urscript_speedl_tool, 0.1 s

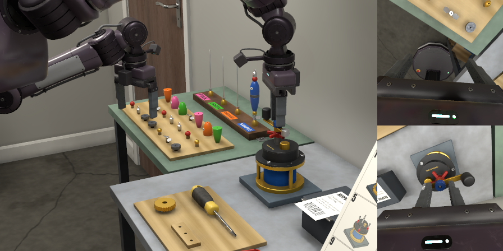R 186 514 1349, 0 100 0, -14 0 99, 33. L -158 560 1577, 0 100 0, 75 0 -67, 110. Base. Camera 693, -1 36 93, 100 4 0

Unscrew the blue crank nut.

speedl(in_tool([-0.002, -0.008, 0.003, 0.00, 0.00, 0.00]), a=5) # right
rq_move(179) # right
speedl(in_tool([0.000, 0.000, 0.000, 0.00, 0.00, 0.00]), a=5) # left
rq_move(0) # left
set_base([0.000, 0.000, 0.00])
